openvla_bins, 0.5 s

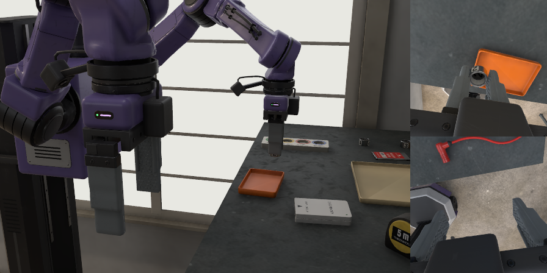R -80 69 503, 1 95 30, -25 29 -92, 94. L 158 22 1034, 1 95 31, -25 30 -92, 26. Base. Camera 408, -1 -95 -30

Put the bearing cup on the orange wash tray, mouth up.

128 128 128 128 128 128 255 111 157 113 128 128 128 1 128 128 128
